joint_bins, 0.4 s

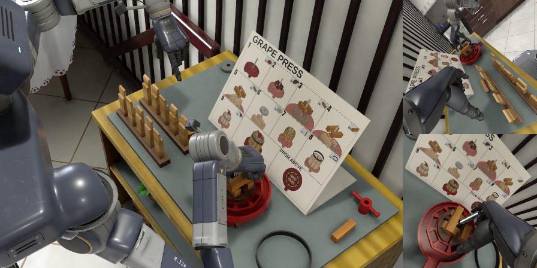R joints 48 58 -75 114 35 -91 48, 486 -160 129, -1 0 -100, 100 2 -1, 64, tips 15 -7 124, 15 101 125, 6 44 74, -10 40 66, -21 39 60. L joints 48 89 -77 70 119 -88 -68, 515 213 211, 0 0 -100, 4 100 0, 66, tips 15 9 124, 15 -101 125, 6 -43 74, -10 -40 66, -21 -39 60. Torso joints 601. Base. Camera -27 -725 1143, 38 55 -75, 82 -57 0

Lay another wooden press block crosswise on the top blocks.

152 141 147 130 157 126 103 177 128 128 128 128 128 128 128 128 128 128 128 128 128 128 128 111 109 115 122 118 141 135 175 128 128 128 128 128 128 128 128 128 128 128 128 128 128 128 128 128 128 128
